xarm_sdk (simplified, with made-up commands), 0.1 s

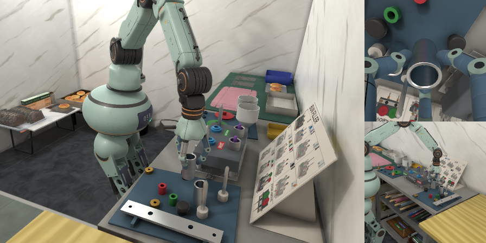R 426 -370 122, 1 0 -100, 6 100 0, 36, tips 0 -27 146, 21 12 146, -24 13 146. Base. Camera 604 -993 543, -29 87 -41, 94 34 5
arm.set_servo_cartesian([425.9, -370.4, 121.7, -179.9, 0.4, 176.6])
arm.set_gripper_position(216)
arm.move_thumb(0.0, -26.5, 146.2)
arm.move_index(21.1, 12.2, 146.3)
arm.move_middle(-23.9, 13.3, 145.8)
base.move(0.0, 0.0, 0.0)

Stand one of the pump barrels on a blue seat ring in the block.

arm.set_servo_cartesian([423.5, -334.6, 161.7, -180.2, 0.1, 174.1])
arm.set_gripper_position(126)
arm.move_thumb(0.0, -16.8, 142.4)
arm.move_index(8.3, 4.1, 140.4)
arm.move_middle(-10.9, 6.4, 140.9)
base.move(-0.2, -0.1, 0.0)
